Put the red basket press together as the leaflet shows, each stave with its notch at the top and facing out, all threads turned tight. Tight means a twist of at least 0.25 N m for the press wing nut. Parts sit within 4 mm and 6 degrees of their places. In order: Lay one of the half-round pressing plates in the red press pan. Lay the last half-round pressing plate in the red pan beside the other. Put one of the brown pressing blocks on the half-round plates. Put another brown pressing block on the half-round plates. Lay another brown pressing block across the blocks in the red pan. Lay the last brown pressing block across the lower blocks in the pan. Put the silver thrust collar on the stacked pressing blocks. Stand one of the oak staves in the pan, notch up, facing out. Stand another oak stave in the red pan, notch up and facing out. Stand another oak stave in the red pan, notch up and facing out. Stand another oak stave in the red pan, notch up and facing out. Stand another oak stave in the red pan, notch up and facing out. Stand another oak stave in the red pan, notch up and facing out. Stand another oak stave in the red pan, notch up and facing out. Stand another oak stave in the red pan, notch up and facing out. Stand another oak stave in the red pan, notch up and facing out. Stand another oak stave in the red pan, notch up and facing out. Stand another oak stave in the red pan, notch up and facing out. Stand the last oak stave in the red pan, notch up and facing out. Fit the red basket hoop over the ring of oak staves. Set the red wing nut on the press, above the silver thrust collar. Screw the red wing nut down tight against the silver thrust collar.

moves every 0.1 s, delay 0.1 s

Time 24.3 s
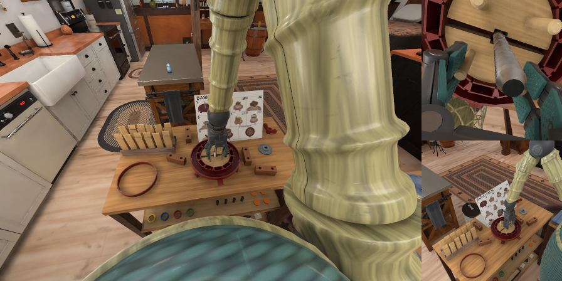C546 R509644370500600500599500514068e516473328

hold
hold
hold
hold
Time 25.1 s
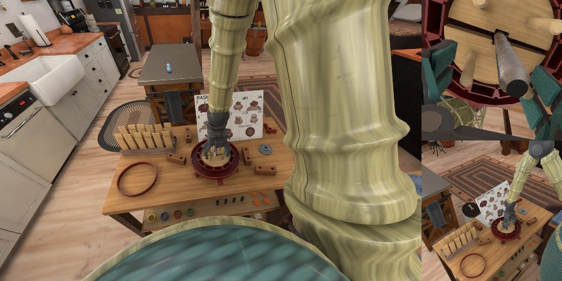C546 R509644369500600500599500515090e516473328

R501494500
R500487500
R503474501501501500500
R510458502503502500500
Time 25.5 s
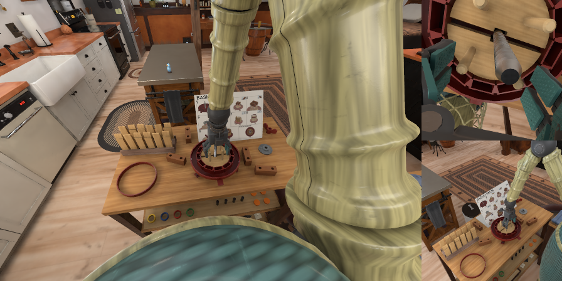C546 R510636370500600501599500514090e518469323

R518447503505503501500
R525444503506504501500
R536458506507504501460
R548481509508504500460
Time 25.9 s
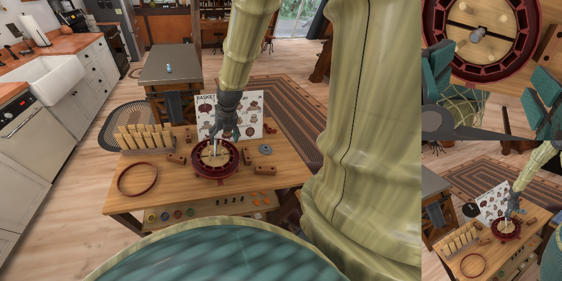C546 R521616372498600510600501509086e529457303

R553508511508505500460
R550531511507504500477
R542546508505503499500
R534553506
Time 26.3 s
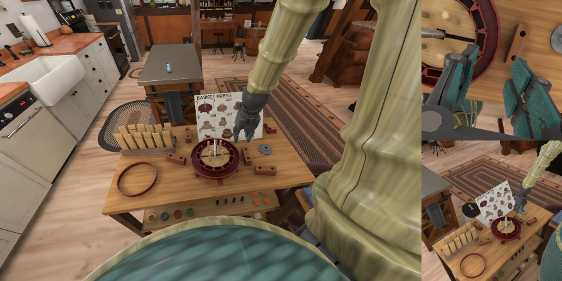C546 R541627375498598519600501504042e543460314

R527555505
R523555504
R518548502501500500500
R512533501
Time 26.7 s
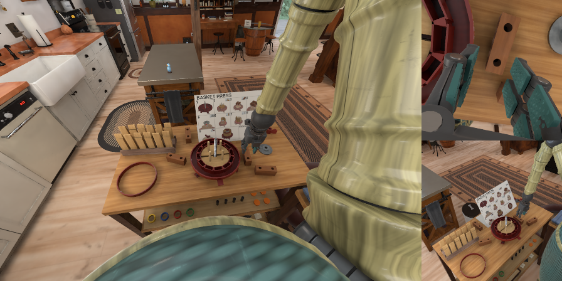C546 R552651377498598520600501503042e554475338

R506518499
hold
hold
R500500500
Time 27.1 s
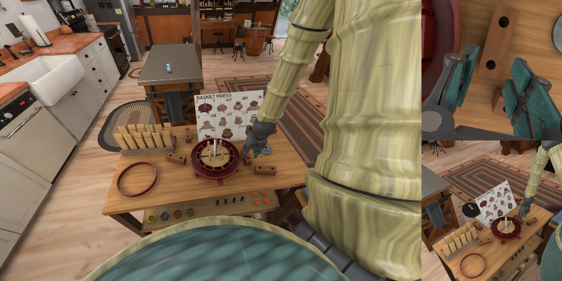C546 R554654377499598521600501503042e556479343

hold
hold
R499509498
R500520495
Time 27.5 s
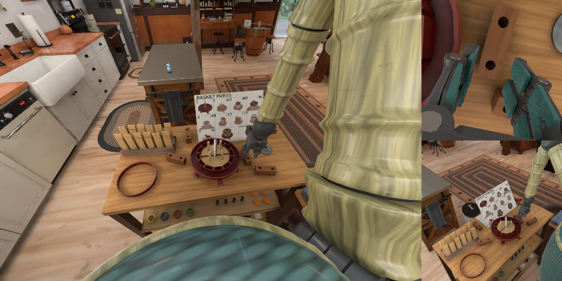C546 R554655377499598521600500503042e556480344

R500529496
R500531498
R500524499
R500513499501501500460
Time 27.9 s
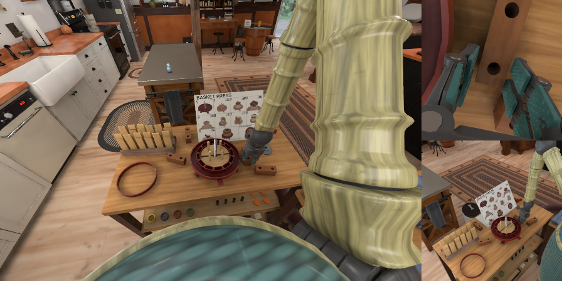C546 R554667375499598520600500503042e558490354

R499505499501500500460
R499501499500500500462
hold
R500500500
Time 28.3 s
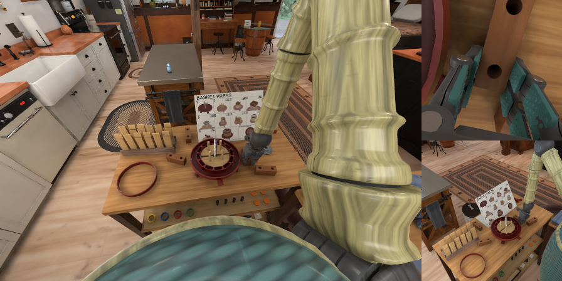C546 R554668376499598521600500503033e558492356

R500492499
R499481499
R496463499500499499500
R491448498500498499500
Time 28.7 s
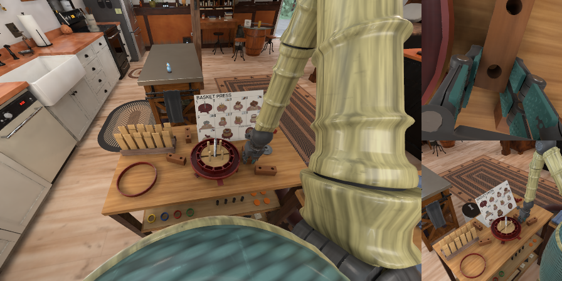C546 R552657375499598521600500504033e556484348

R481441496500497500500
R472443493500496500500
R463450492500495500500
R454459491500495500500
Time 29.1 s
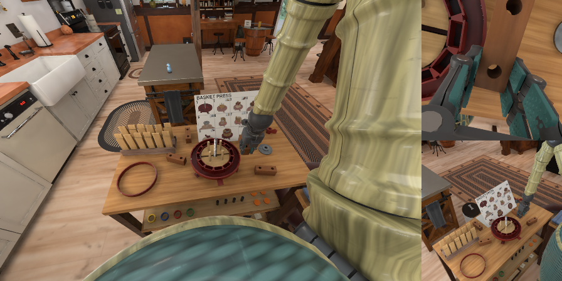C546 R542636373498598521600500509033e545465324

R448471490500495500500
R447483489499496500500
R459494492
R473502496500499501500
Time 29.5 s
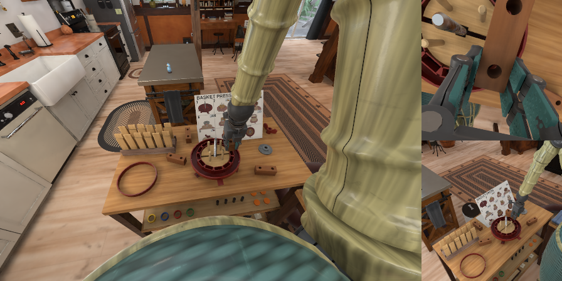C546 R522628369498598520599499514033e528460311

R487503498
hold
hold
R500500500
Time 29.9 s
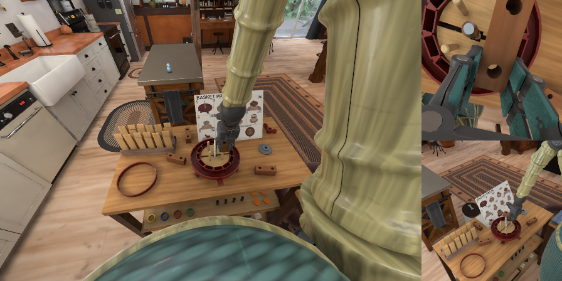C546 R518629369497598521599500514033e527461311

hold
hold
R500500500
R500500500
hold
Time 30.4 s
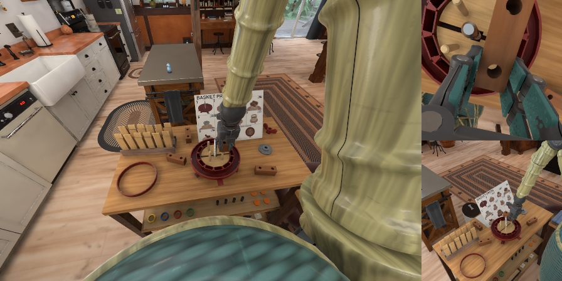C546 R518629369497598521599500514033e527461312

hold
R499500500
R498502499500500501500
R497503499
R499504500
